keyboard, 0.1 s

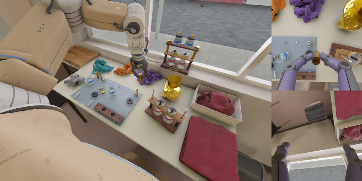R 602 256 20, 32 91 26, -63 0 77, 126, tips 0 -74 146, 0 74 147. L 25 395 463, 10 98 19, 88 0 -47, 10, tips 0 13 145, 0 -14 146. Base. Head 36 48. Camera 627, 0 74 67, 100 0 0

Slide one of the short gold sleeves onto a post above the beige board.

L> d12 r10 s14 e2 x10
